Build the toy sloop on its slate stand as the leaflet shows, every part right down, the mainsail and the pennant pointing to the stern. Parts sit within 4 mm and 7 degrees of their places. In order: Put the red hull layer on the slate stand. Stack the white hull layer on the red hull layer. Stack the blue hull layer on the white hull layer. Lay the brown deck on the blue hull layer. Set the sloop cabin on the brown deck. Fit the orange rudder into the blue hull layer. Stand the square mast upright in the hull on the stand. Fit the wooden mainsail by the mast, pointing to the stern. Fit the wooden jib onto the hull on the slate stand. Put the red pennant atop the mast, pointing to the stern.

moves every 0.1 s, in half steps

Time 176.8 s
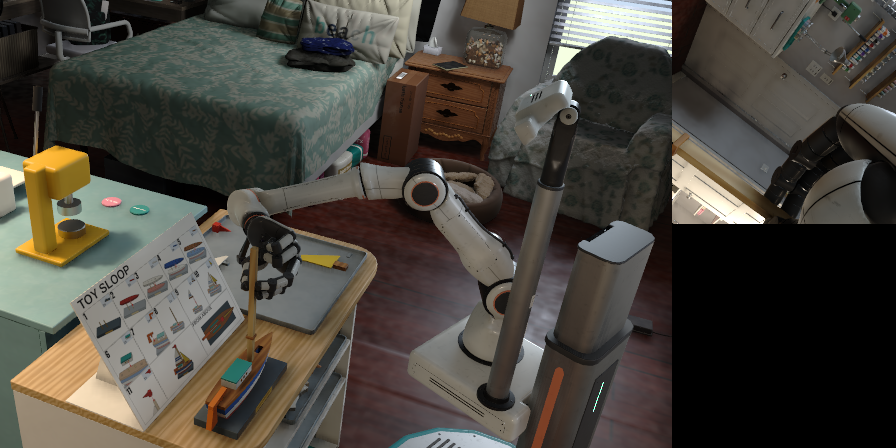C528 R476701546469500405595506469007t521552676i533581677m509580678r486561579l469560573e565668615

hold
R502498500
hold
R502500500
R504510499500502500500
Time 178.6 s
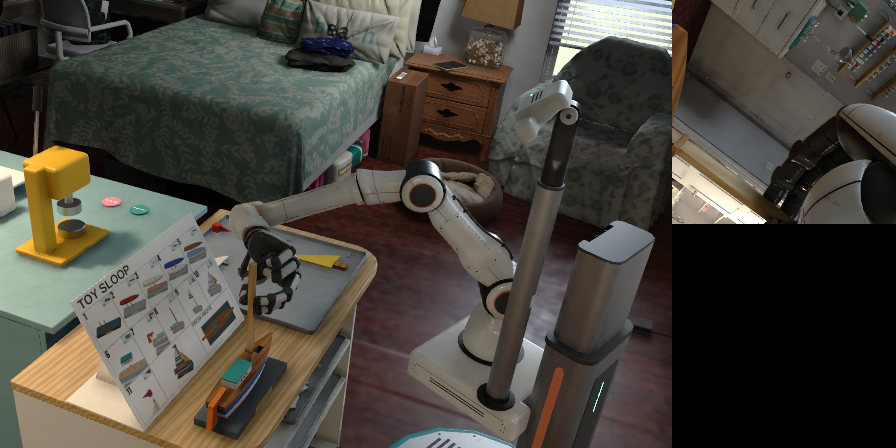C528 R476710546467500405594506467010t521550677i534582678m509581678r486561579l469560573e564669615

Rt500499500i501502500m500503500
Rt500498500i500503500m500503500
Rt500495500i500506500m500506500r500497504l501497503
Ri500504501r500496505l500498504
Rr500499507l501497507
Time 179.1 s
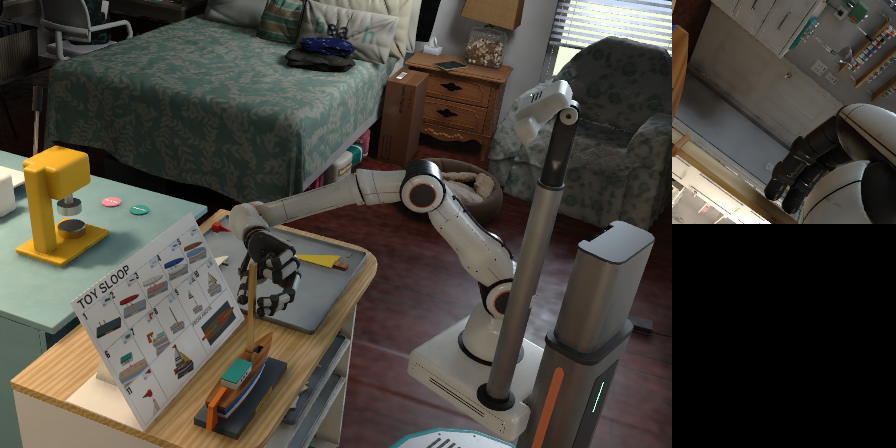C528 R476710546467500405594506467021t521546677i534588678m509587678r486558583l469558575e564669615

Rr500499505l501499504
R505498507
R509496518r500500503l500500502
R512496531r500500503
R517498540r500500503l500500502
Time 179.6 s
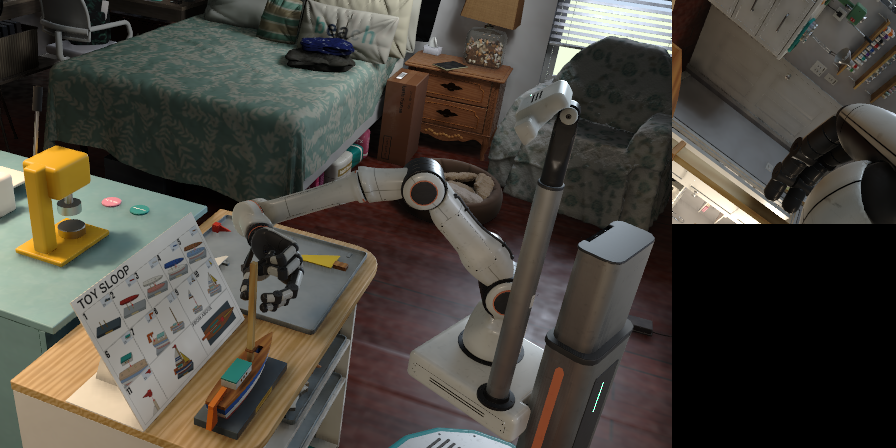C528 R477710550467500406594506467022t521545677i534588679m509588678r486558589l469556581e565668616

R516498542r500500503l501500502
R515496536r500500503l501500502
R510498522l501500502
Rl500499502
hold
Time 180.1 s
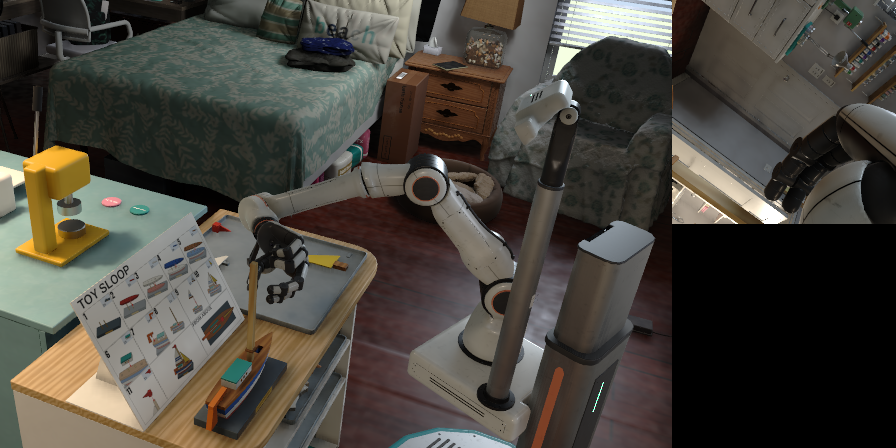C528 R480710557467500406594506467022t521545677i534588679m509588678r486557593l469556584e567667619

hold
R504498501l501500500
hold
hold
R504498501
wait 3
Rt500498500i499503500m500499499
Rt500486502i498518503m499490492
Rt500465503i496537503m498474466
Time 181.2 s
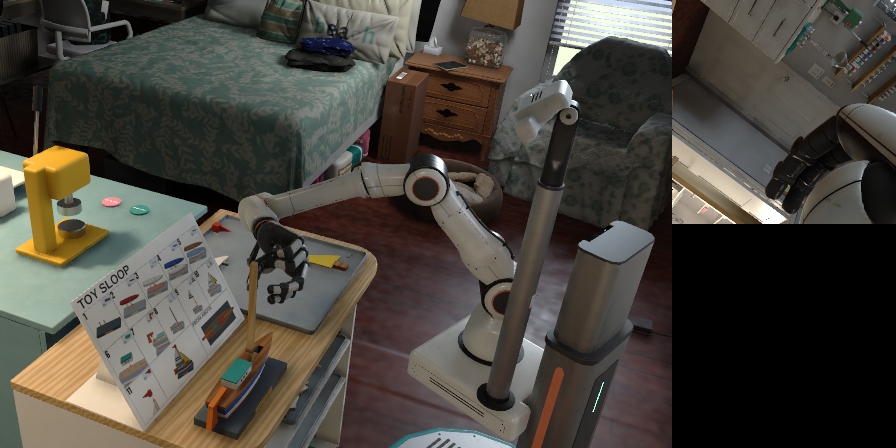C528 R480710557467500405594506467027t521541677i533594680m509585676r486557593l470555584e566667619

Rt501452500i493547499m499475444
Rt501455496i494541495m501488448
Rt501472495i492523494m501500465
Ri494509497m501501484
hold
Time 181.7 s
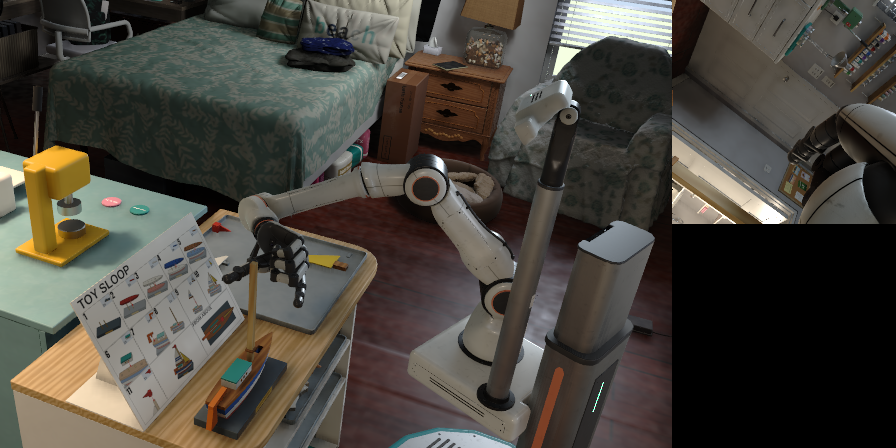C528 R480710557467500405594506467099t522485675i523648676m508562608r486557593l470555584e566667619

Rm500500497
Rm500500499
hold
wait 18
R507494505501500506500t500506502i500495502
R510490510503500515500
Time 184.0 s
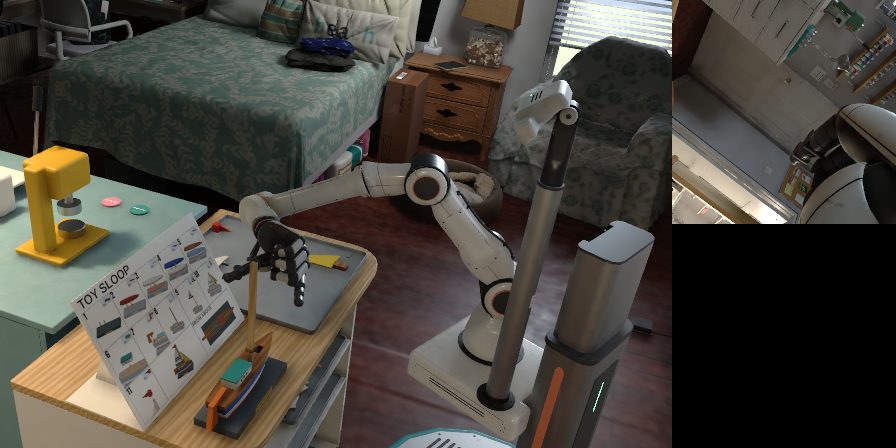C528 R480709558467499405594509468095t522487676i521645677m509562606r486557593l470555584e567667619

R513486517505500525500
R515482519508500532500t500505501i500499500m500500499
R514480521510500534500t499500500i500502500m500501500
R514480523511498537500m500501500
R514482523511498537500t500498499m500500501
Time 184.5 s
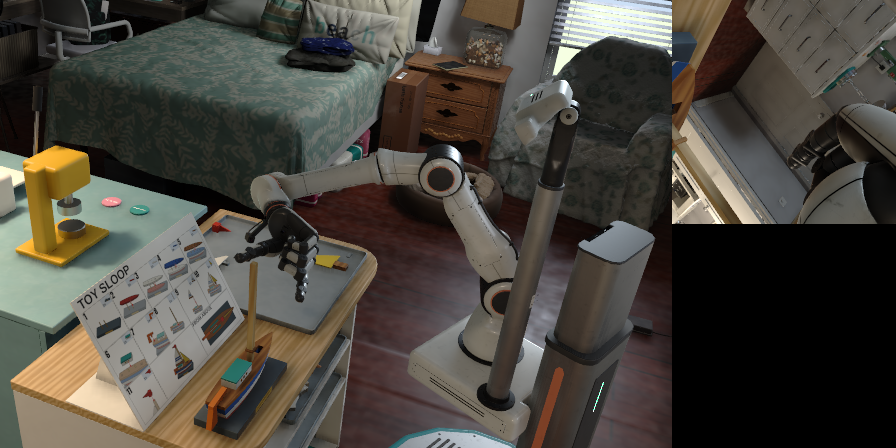C528 R483705564469496405586540470091t521490677i522642678m509563605r486557593l470555584e575661620

R512482523512498535500
R510482524512496535500
R510484524512496535500
R510484524512496535500
R510484524512494535500
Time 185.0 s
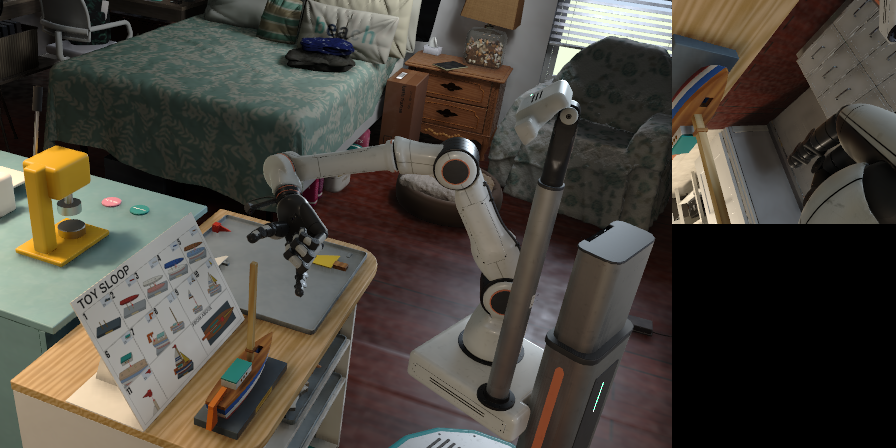C528 R486701570473496404571567477091t521490676i522643678m509562606r486557593l470555584e583656620

R507484526512494535500
R505486525512494535500
R503486525513494535500
R503488525514492533500
R503488525514492533500
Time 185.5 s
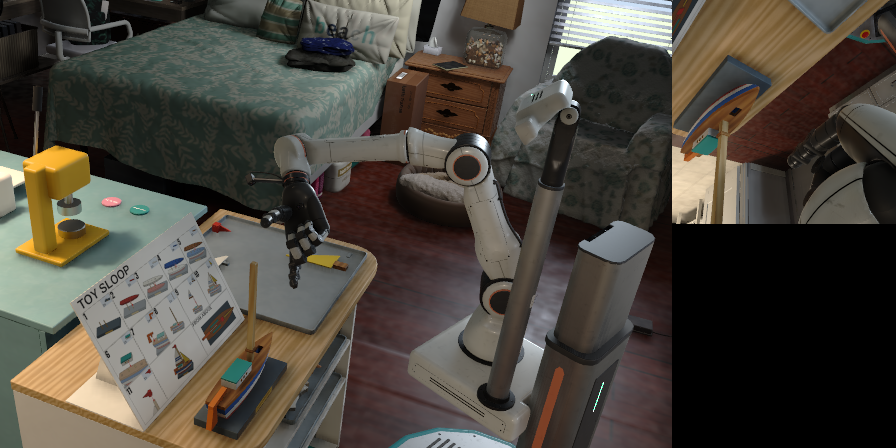C528 R487698577481499402545589490092t521490676i522643678m509562606r486557593l470555584e589653620

R503488527514492533500
R501488527514492531500
R499492526516492532500
R499492526516490534500
R499490526516490534500
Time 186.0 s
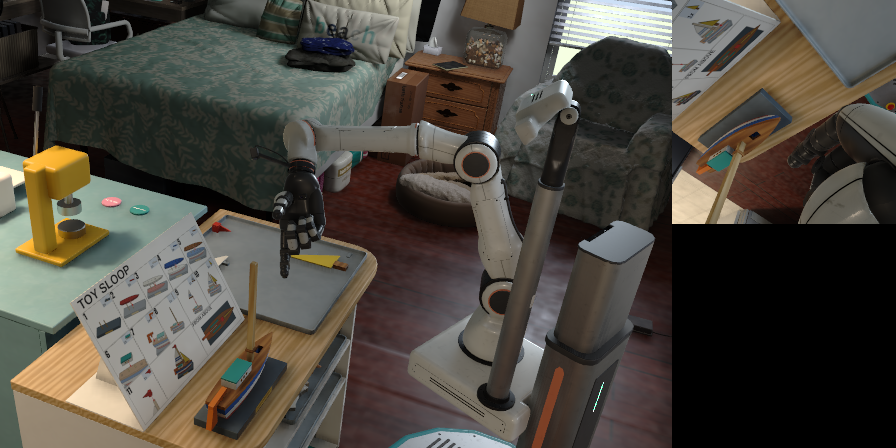C528 R486696585490508401512599507092t521490676i522643678m509562606r486557593l470555584e594651620

R497492528516490532500
R495494527517490530500
R493496527519488530500
R493496527519488530500
R493496527519488530500
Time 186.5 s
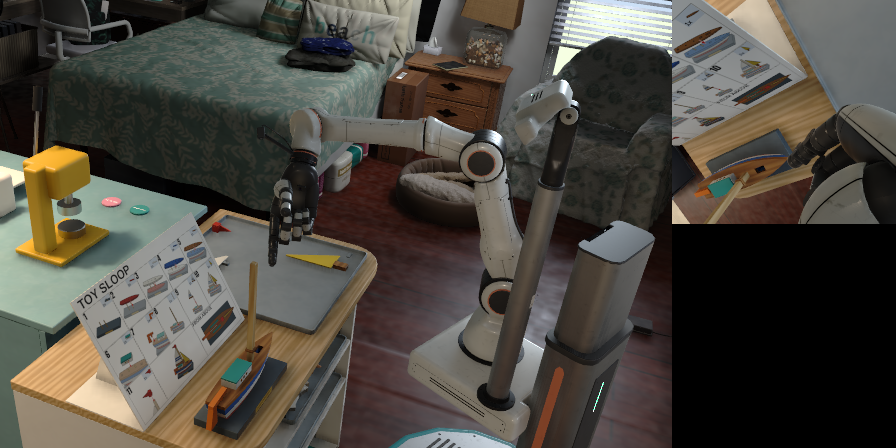C528 R484696592498523403481595523092t521490676i522643678m509562606r486557593l470555584e597650620

R491498527519490530500
R488500528521488529500
R486502528521488529500
R482506529521488529500
R482508529521488527500
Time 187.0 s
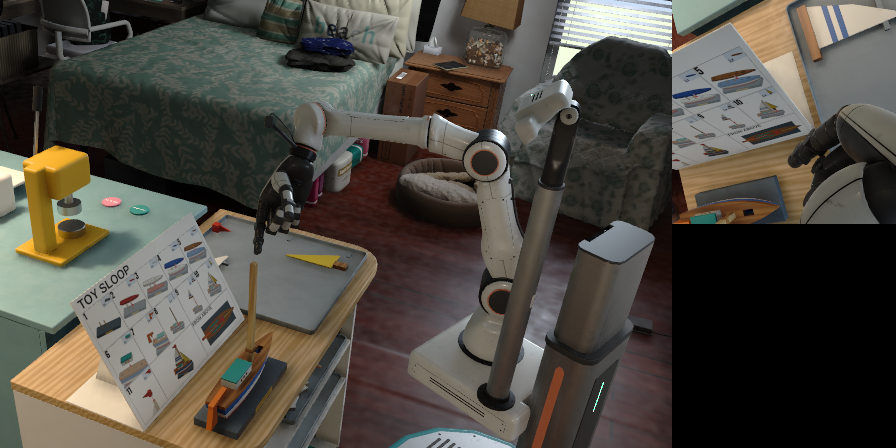C528 R480698600501539408455582535092t521490676i522643678m509562606r486557593l470555584e599649620

R480510529521488527500
R478512528523488527500
R476514530524488525500
R473516531524488525500
R468522530526488525500
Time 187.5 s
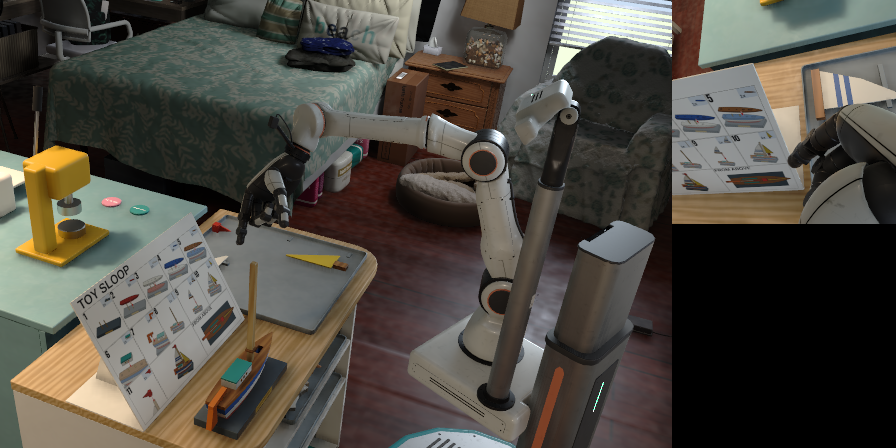C528 R472703610501561420430557543092t521490676i522643678m509562606r486557593l470555584e598649620

R466526530526488525500
R461530531526488523500
R457536534526488523500
R448542535526488523500
R440550535528488522500
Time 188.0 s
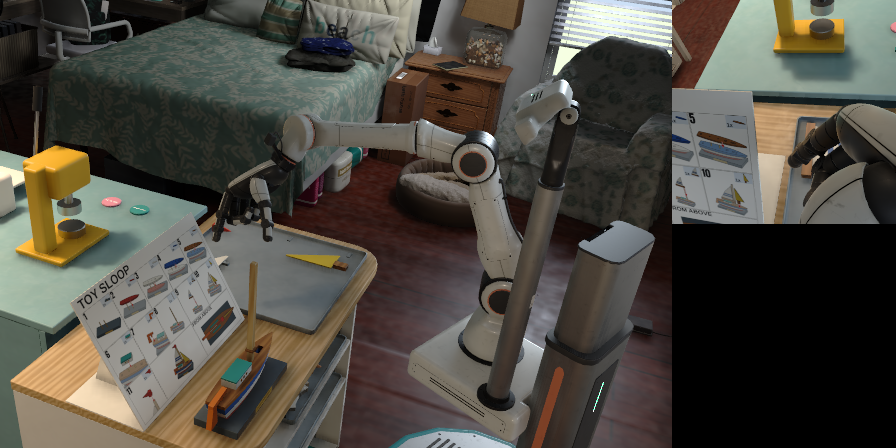C528 R460713618497576436416532543092t521490676i522643678m509562606r486557593l470555584e593651621

R434558536527490520500
R430564535523492519500
R428568533519494516500
R425570528518496514500
R426570526516496513500
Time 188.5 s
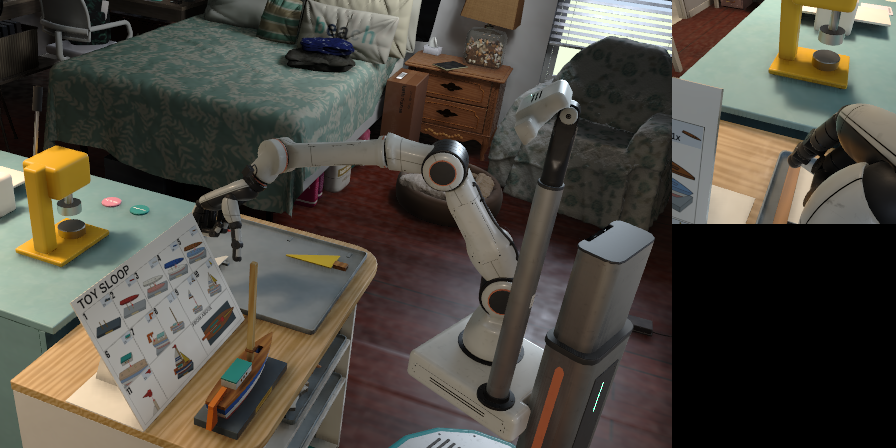C528 R438733629491588454408510538092t521490676i522643678m509562606r486557593l470555584e578659625

R428568525512496513500
R430568525512498511500
R437566522510498510500
R458556514507500507500
R482542507503502505500
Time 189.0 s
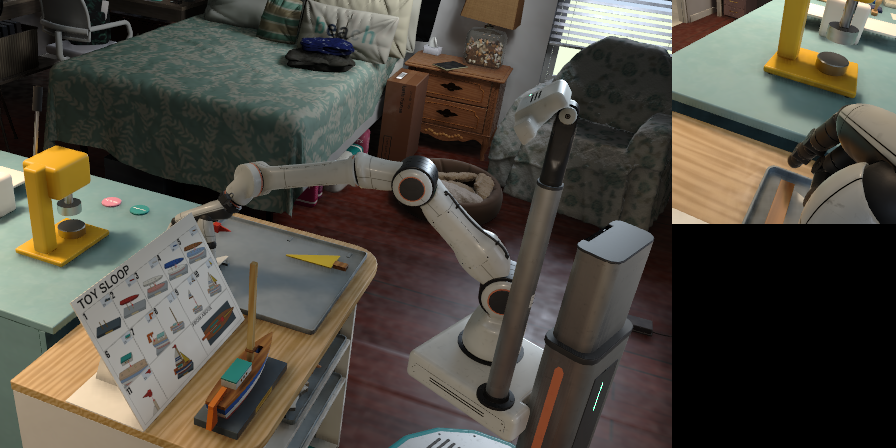C528 R422750635487591461406501535092t521490676i522643678m509562606r486557593l470555584e562673628

R496520499
hold
hold
hold
hold
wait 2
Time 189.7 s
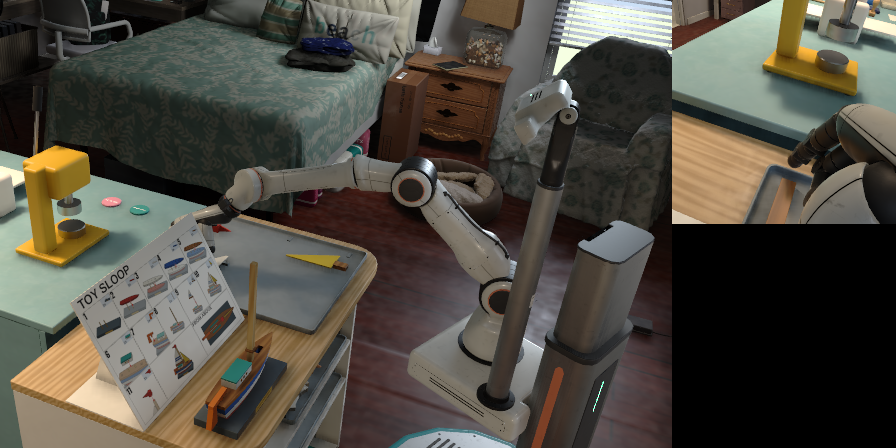C528 R421752635485591462407500536092t521490676i522643678m509562606r486557593l470555584e562673628

hold
hold
R502508500
R502518500
R504520499
R506512499
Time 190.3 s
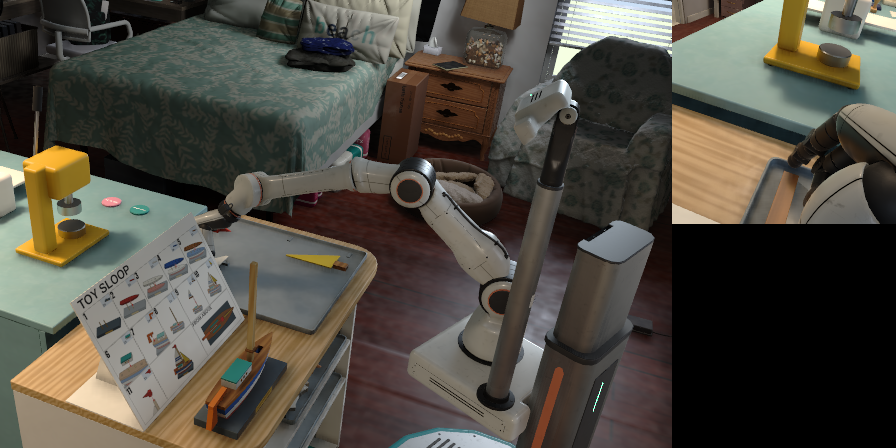C528 R421756635486591462407500536092t521490676i522643678m509562606r486557593l470555584e561674629

R509508498
R511510498
R511510496
R511512496
R511510496i499497501
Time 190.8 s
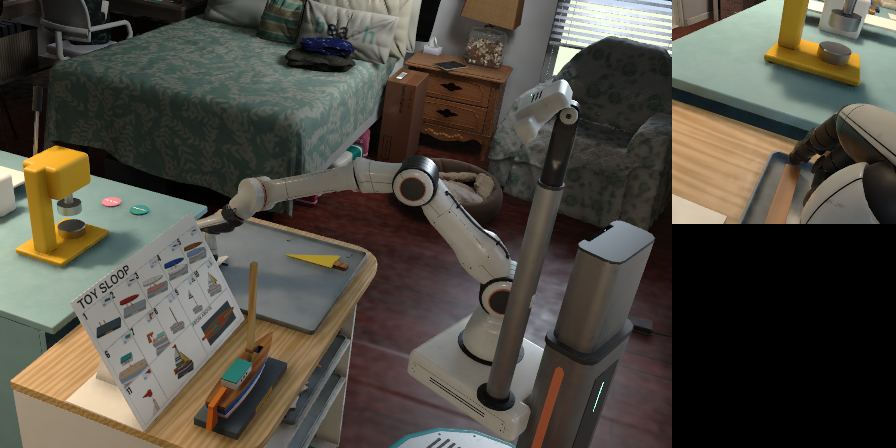C528 R423758635484591462407499536093t521490676i522647677m509562606r486557593l470555584e562672628

hold
Ri498494502
R504506499i498492502
Rt500504501i499497501
Rt500510500
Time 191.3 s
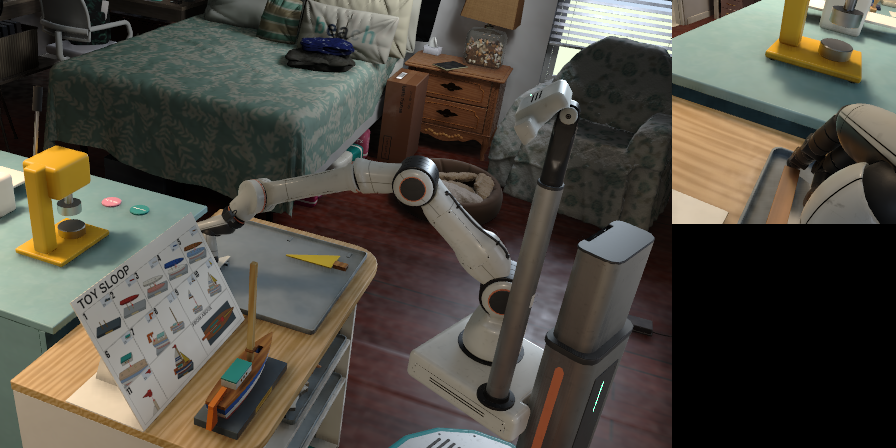C528 R423759634485591462407499536089t521491676i521640679m509562606r486557593l470555584e562672628

Rt500513500
Rt500511500
Rt500500501i500494502m500500499
Rt500505502i500484504m500500495r500500496l500501497
Rt500513502i500477505l501500496
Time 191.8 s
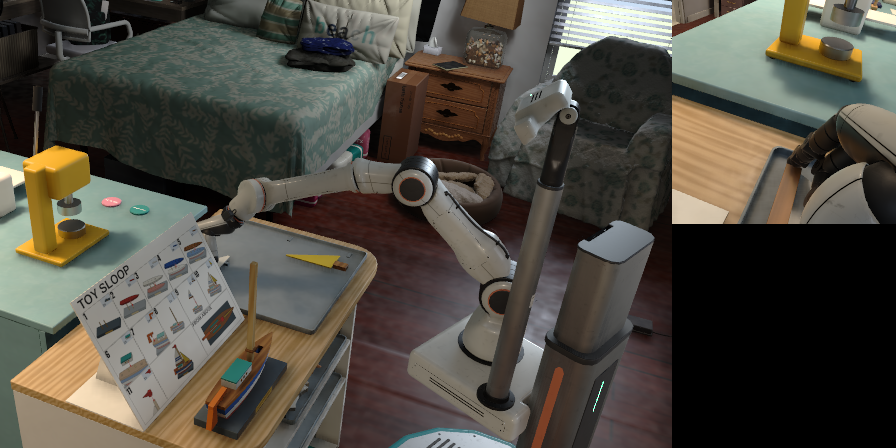C528 R424759634485591462407500536082t521498677i521640679m509562603r486557591l470556583e562673628

Rt501518502i501482504m500500495r500500496l501501496
Rt501520502i500485503m500500495r500500496l501501496
R502494498r500500496
R502486498500500502500m500500496r500501496l500501497
R502478500t501519501m500500496r500501496l500501497
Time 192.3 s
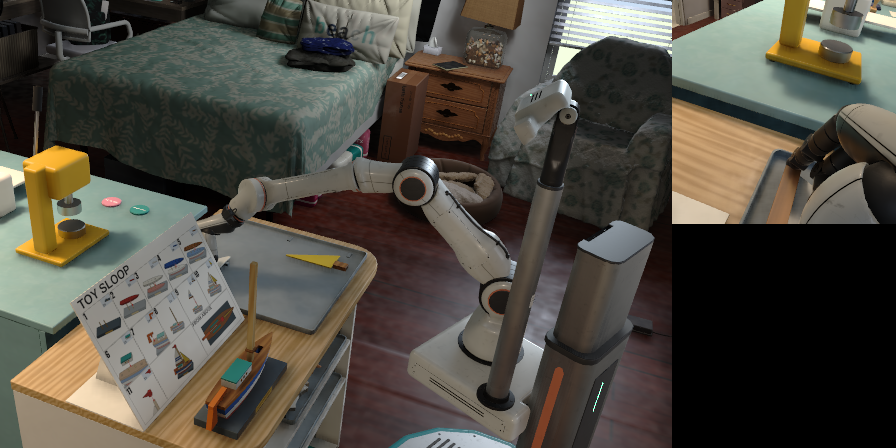C528 R423758634484591462407499536081t522498677i521638679m509562596r486558585l470557577e563672628

R502474502502500502500
R502470500m500500496r499501496l500501497
R502468498t500520502m500500496l500501497
R502478500
Rm500502498r500502498
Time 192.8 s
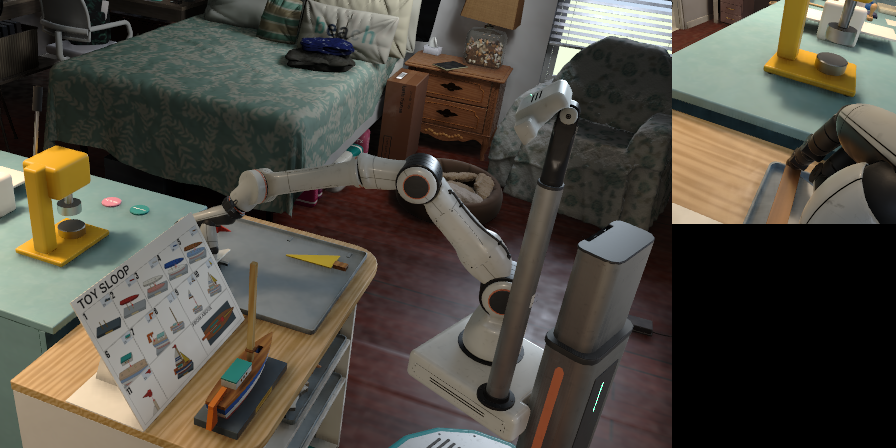C528 R423752634484591462407498536081t522498677i521638679m509562590r486559581l469559573e564670628

hold
hold
R518482493502500500500
R534466484504498503500
R550444475506496503500
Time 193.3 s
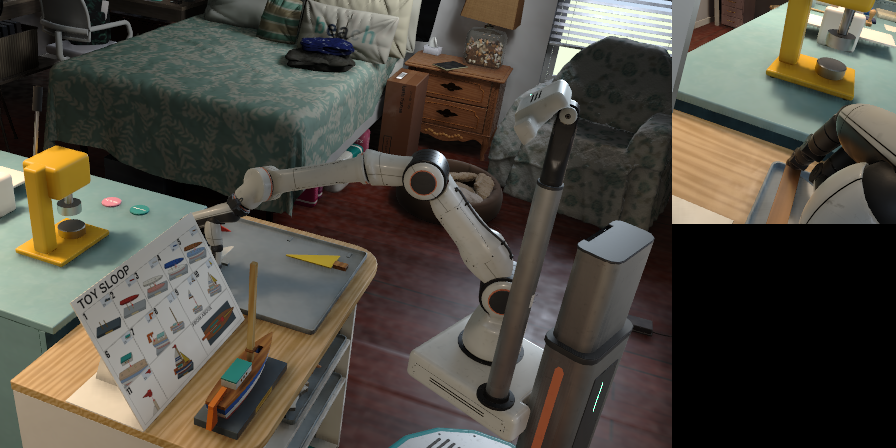C528 R428747632483592464406496535082t521498677i521638679m509564589r486560580l469559572e568667626

R563434470507494504500
R570426467509492504500
R574424464510492502500
R574422464510492502500
R572424463508492502500
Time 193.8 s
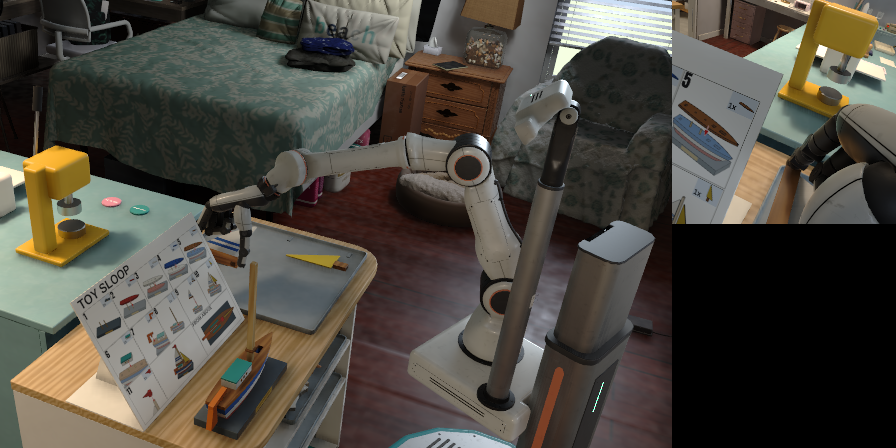C528 R444730625480593470405489530082t521498677i521638679m509564589r486560580l469559572e589652619

R571426461510490500500
R570424457512488502500
R568424452516486503500
R568424446517486505500
R564426441519484506500
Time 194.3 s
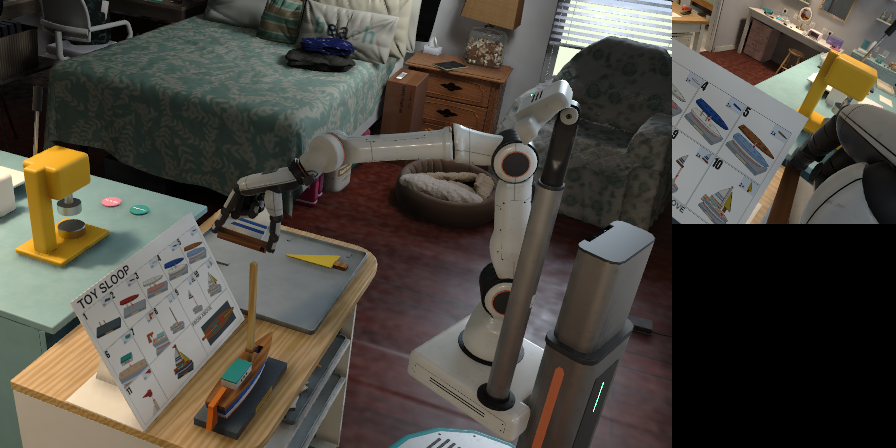C528 R464708612477596482404480517082t521498677i521638679m509564589r486560580l469559572e612646614

R561428437523482507500
R556432434525480509500
R552436433525478509500
R546440430527478509500
R540448430526478511500
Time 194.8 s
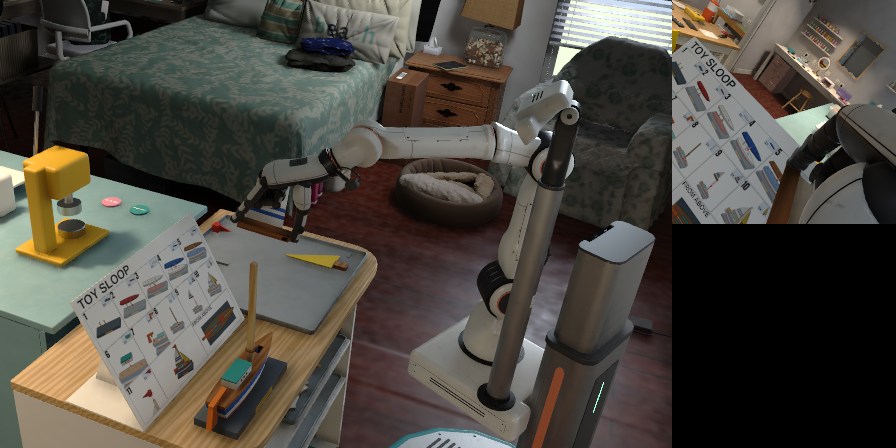C528 R478691594468595501405469493082t521498677i521638679m509564589r486560580l469559572e631645613

R534454431526478511500
R529458436526478511500
R523464437526478511500
R520468439526478511500
R516474440524480511500
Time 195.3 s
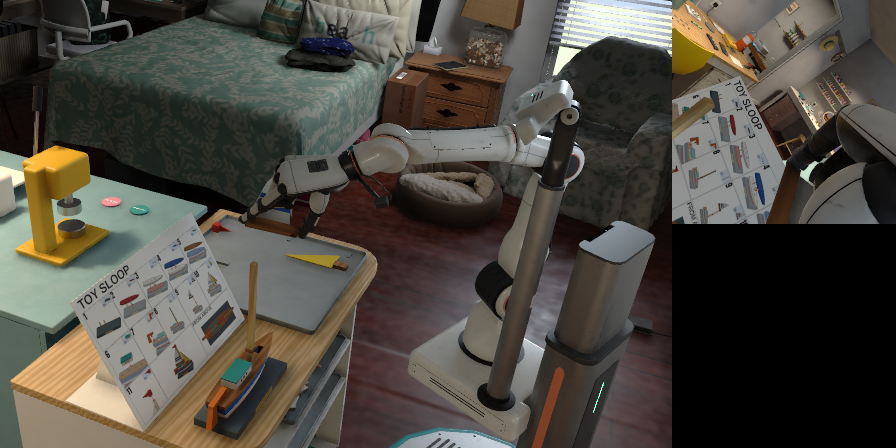C528 R483681577456588518414463465082t522498677i521638679m509564589r486560580l469559572e636645616

R512476441524478511500
R509480443526478511500
R507484442526478513500
R503488442526478513500
R499490445526478513500
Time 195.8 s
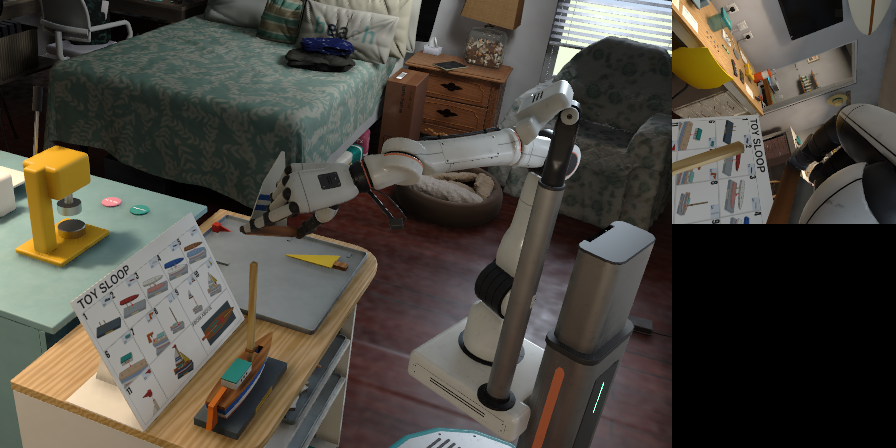C528 R484676562441576529427466440082t522498677i521638679m509564589r486560580l469559572e634645617

R496492446526480513500
R496494448526480513500t501520501i500487502r499501499
R494498448526478511500
R492500449526478511500
R490500449526478513500
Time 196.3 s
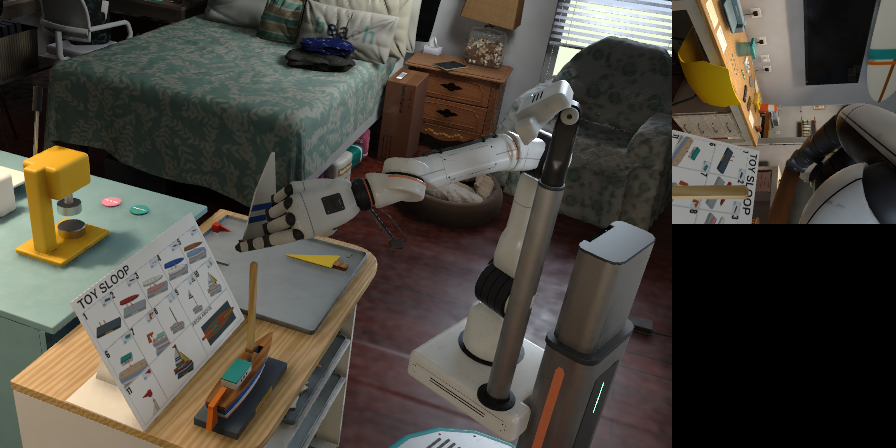C528 R481674547427560534444477420083t522496677i521637680m509564589r485561579l469559572e629645615

R487502451524478513500
R485504450526478513500
R483508452526478513500
R483510454524478513500
R483512462522482511500
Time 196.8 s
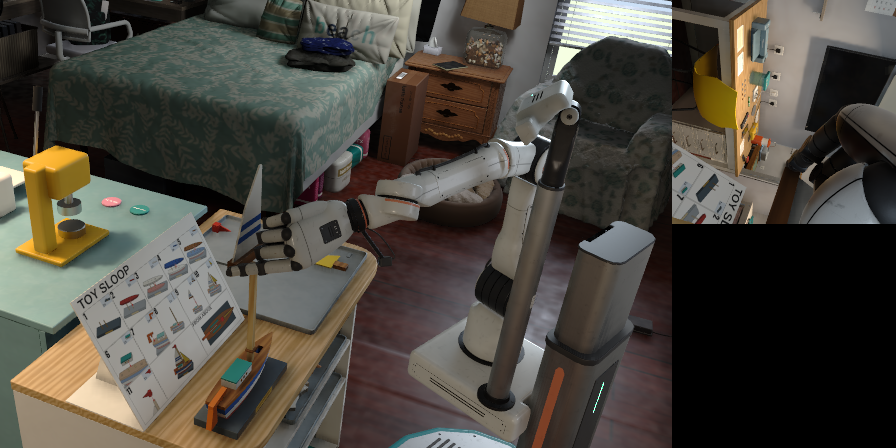C528 R476676533415542531463494407083t522496677i521636680m509564589r485561579l469559572e623645610

R489522475515488507500t500521502i500490502
R496530491505492505500
R500520500
hold
hold
R502500502
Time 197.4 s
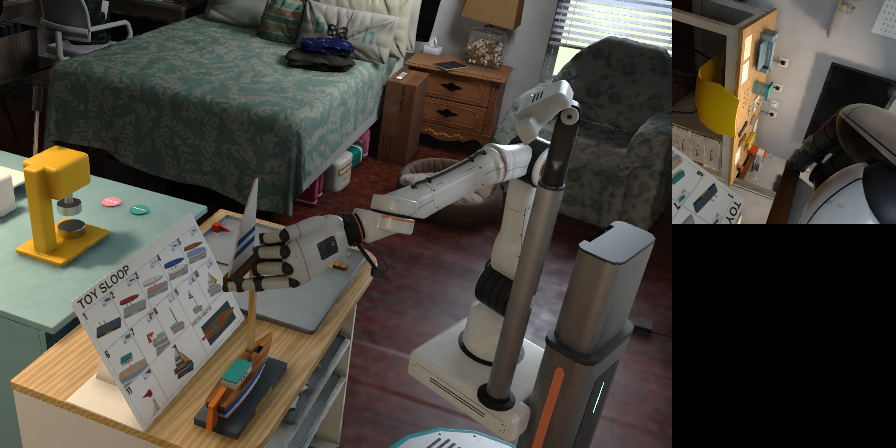C528 R475680530412538529467497406083t522496677i521637680m509564589r485561579l469559572e621645609

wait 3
Rt500522502
R499498504
hold
R501498504
hold
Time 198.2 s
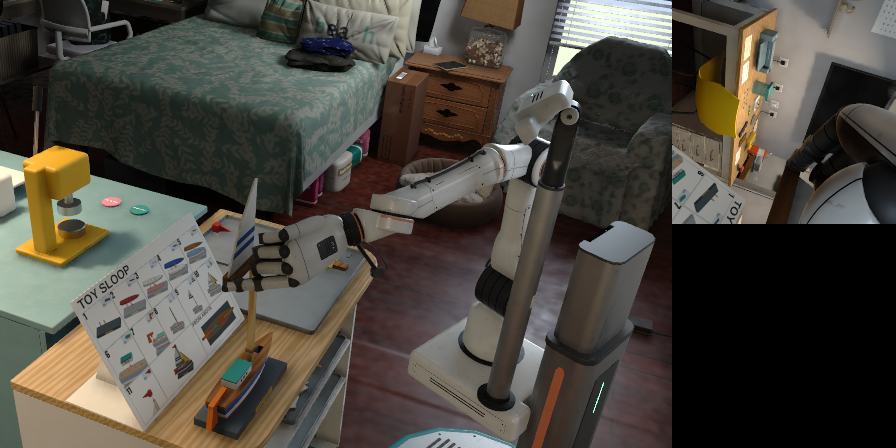C528 R474680531412538529467497406083t522497677i521637679m509564589r485561579l469559572e621645609

hold
hold
R500502500500500498500
R500506500499500496500
R500508500
R502508502
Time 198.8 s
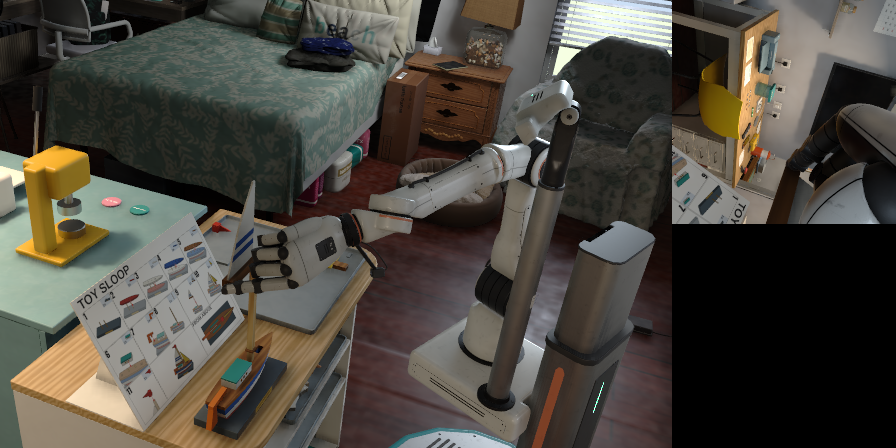C528 R474682531413540529467497406083t522497677i521637679m509564589r485561579l469559572e620645608

R502510502
R502508502
hold
hold
hold
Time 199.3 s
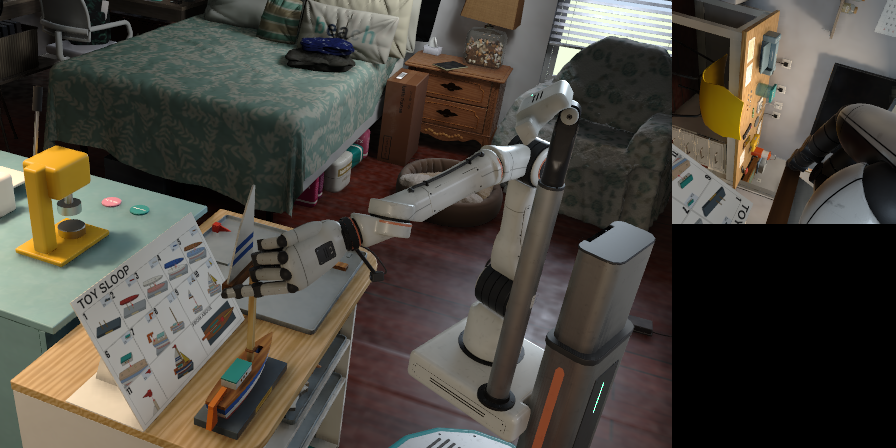C528 R474684530413540529467497406083t522497677i521637679m509564589r485561579l469559572e620645608

R502518502
R502538502
R502558502
R502564502
R502570502
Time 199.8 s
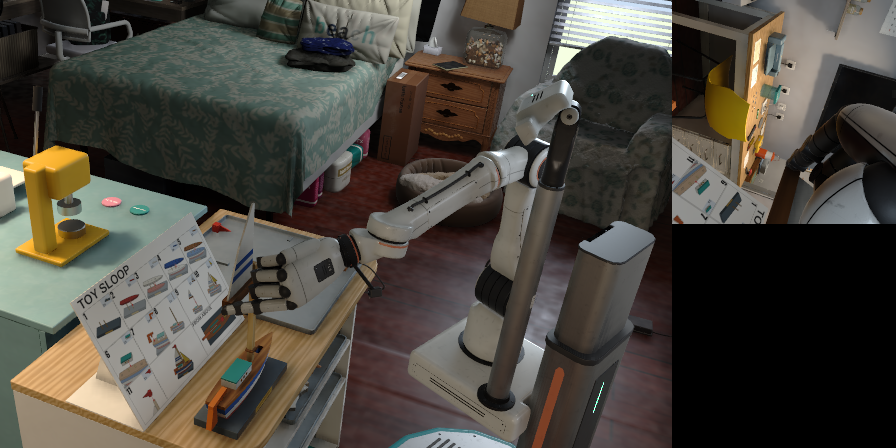C528 R474695531413540529467497406083t522497677i521637679m509564589r485561579l469559572e619645607

R502570502
R502570502
R502570500
R502568500
R502572502t499522502i500490502
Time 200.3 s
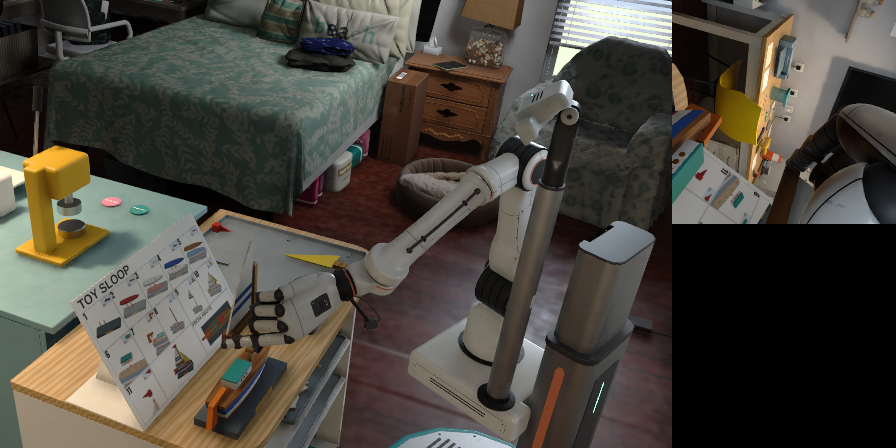C528 R474715531413540529467497406083t522497677i521637679m509564589r485561579l469559572e614646604

R502570502
R502568502
R502562502
R502550502
R502536502
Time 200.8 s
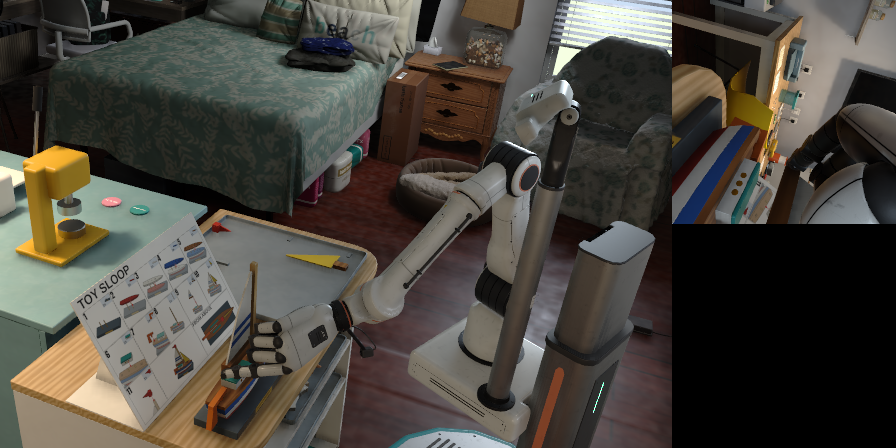C528 R474733531413540529467497406083t521497677i521638679m509564589r485561579l469559572e608647599

R502522500
R502508500
hold
hold
Rt501510501i500495501
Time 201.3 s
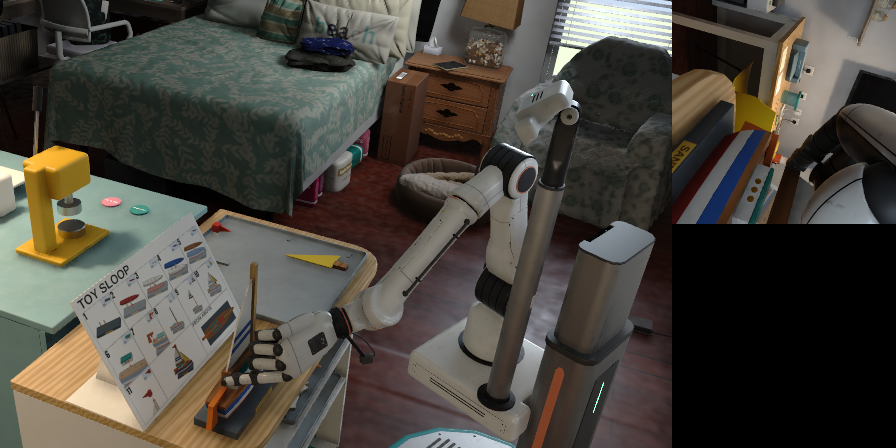C528 R475736531413540529467497406083t521497677i521638679m509564589r485561579l469559572e606648598

Rt501500500i500501500l500500501
Rt500499500l500500501
Rt500499500i500502499l501500500
Rt500499500i500502499l501500500
Rt500498500i500503499
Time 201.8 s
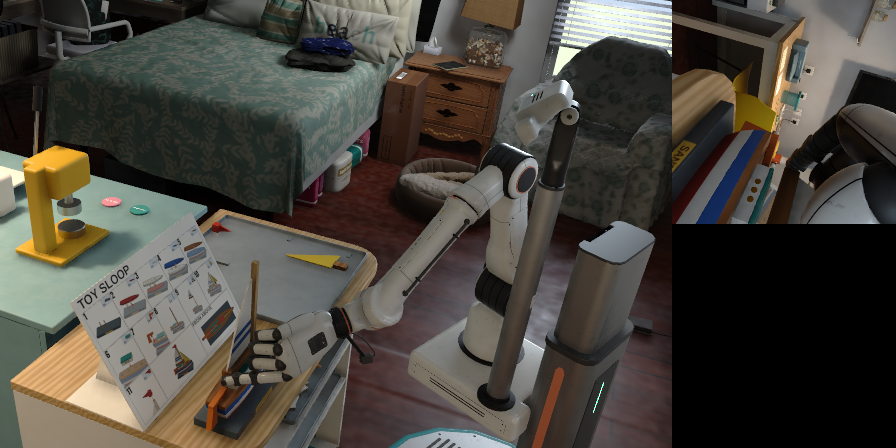C528 R475736531413540529467497406086t521493676i522637679m509564589r485561579l469559573e606648598

Rt500498501i500507498
Ri500508498
hold
Ri500503499m500500501r500499501
R506496501t500497499i500501500m500499507r500499502l500500504
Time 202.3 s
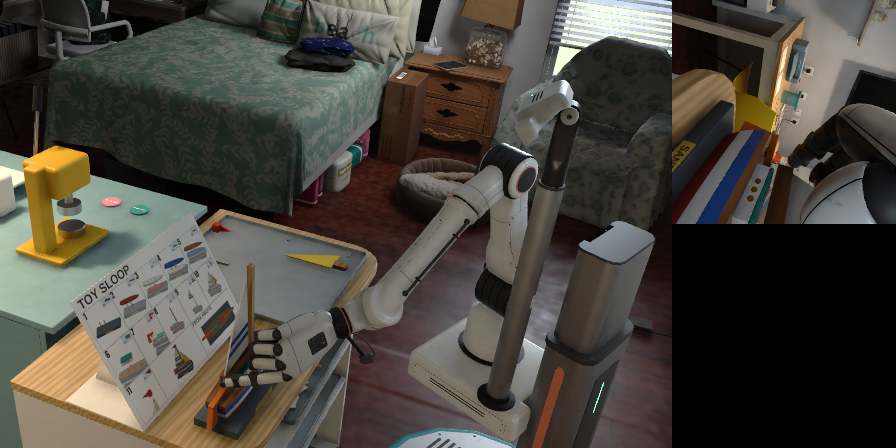C528 R475736531413540529467497406091t521491677i522643678m509564590r485560580l469559573e606648598

R517492497t501496499m500497510r501497509l500497507
R530486492i500502499m500498511r501498506l500498504
R539482487i500502499m500500508r500499504l502498506
R539480487m500500505r500498505l502499505
R532484492m500500503l501499505
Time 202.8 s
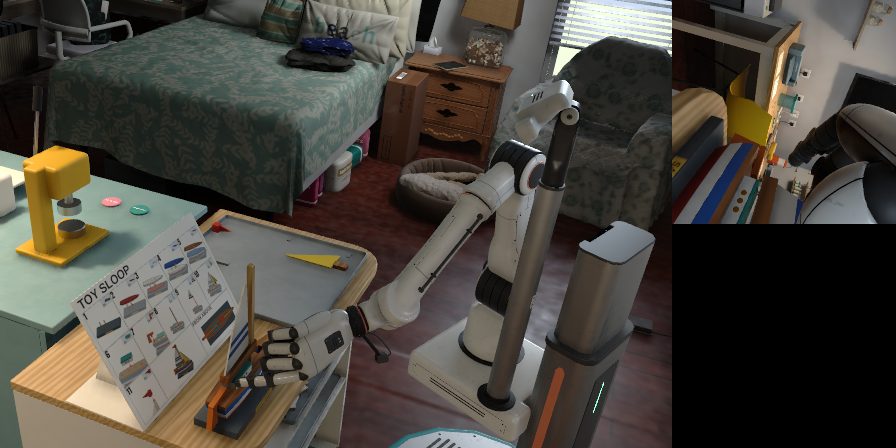C528 R483732528413540529467497406095t522488676i521645677m509562604r486557590l470556582e611647600

R521490496r500499504
R511494498r500500502l500500502
Rr500501502
Rr500501502
hold
hold
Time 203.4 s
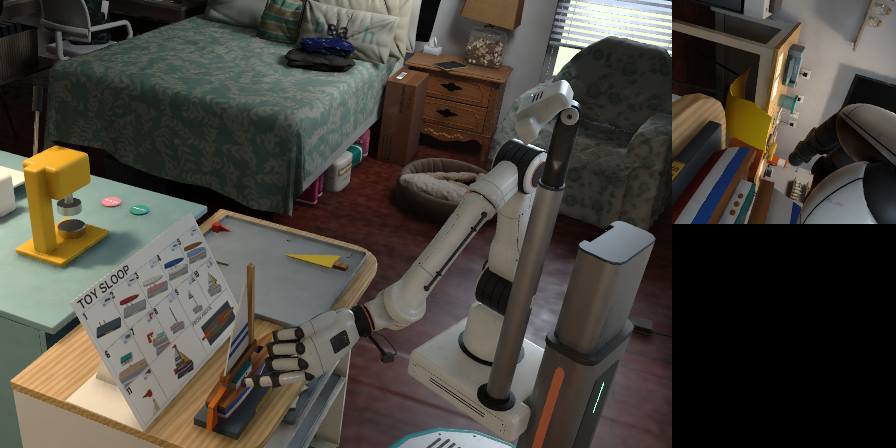C528 R485731527413540529467497406095t522488676i521646677m509562605r486557594l469556585e613646601

hold
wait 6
R512500511498508502500t500503500i500493501
R526502521496516501500t500509500i500487501
R542504533496526501500t500512500i500485501
R551506541495532503500t500512500i500487500
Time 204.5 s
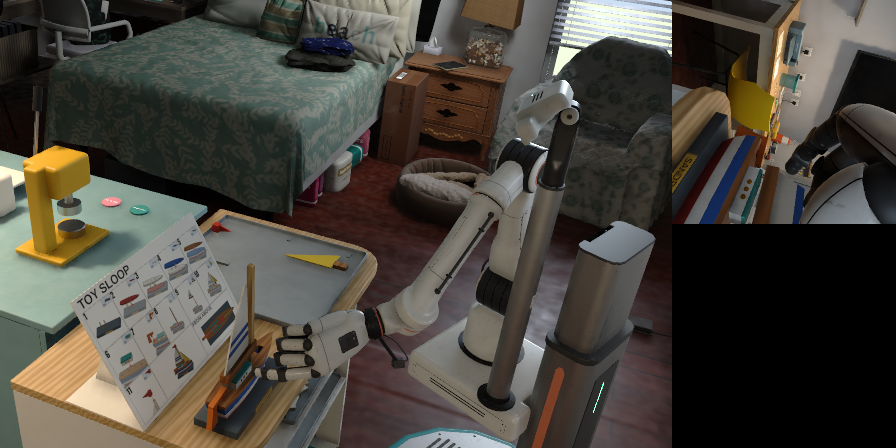C528 R490732531416540537457494410079t522497677i522633678m509562605r486557594l470556585e615646602

R556508546495538503500t500512500i500488500
R554510547495540503500t500513500i500488500
R552510549496540501500t500512500i500488499
R549508550496540501500t500511500i500488492
R547508552496540501500t500509497i501488484
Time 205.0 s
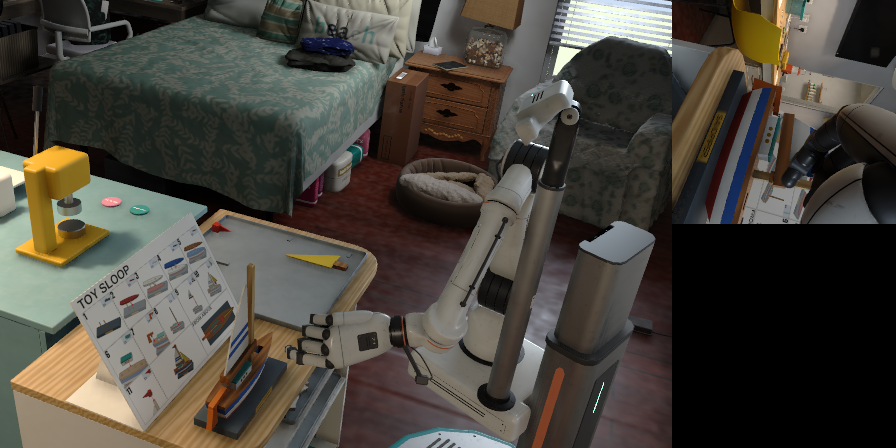C528 R506735547434542563427487432047t522517677i522609673m509562605r486557594l470556585e617646601

R545508552496540501500t500510492i502488481
R541508553496542501500t500510484i502490487
R539506552496542501500t500508485i501491495
R536506554495540503500t500503491i500498499
R536508556495540503500t501506493i500497500
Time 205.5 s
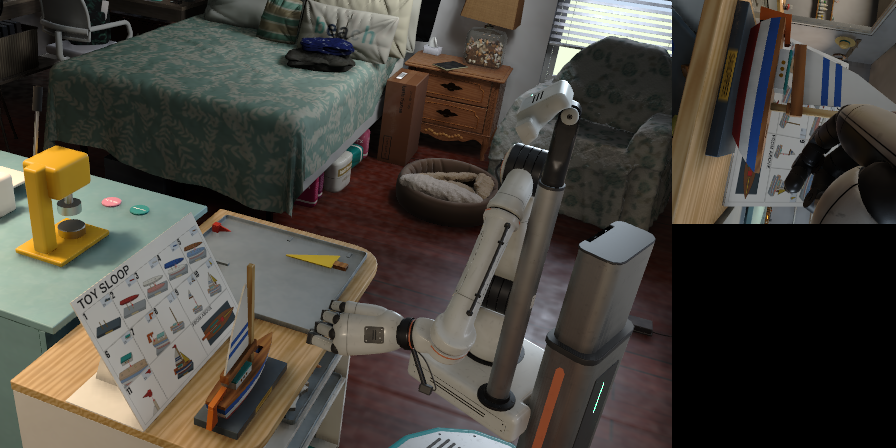C528 R518737562459545579409482463028t522530659i524596657m509562605r486557594l470556585e616646597

R532508557496540501500t501506498
R530506557496540501500t500502501i501496498m500500499r500500499l501500499
R527506558496540501500t500499499i500499500m500500501r499500500l501500500
R525508560496540501500t501501497m500500501
R523508561495540503500r500500501
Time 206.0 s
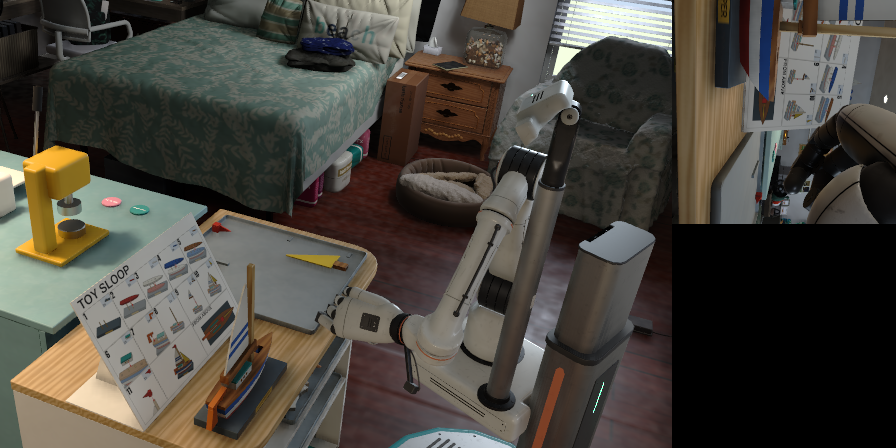C528 R527740578488550586402480498022t523534655i524594657m509561605r485557594l470556585e614647595

R521506561495540503500t501504499
R518506563494540501500t500504499i500497499m500500499r500500499l500500499
R516508562494538501500t500503500i500500499m500501500r500500499
R514508566495538503500i500501500r500501500
R512506565495540503500m500500501r500500501
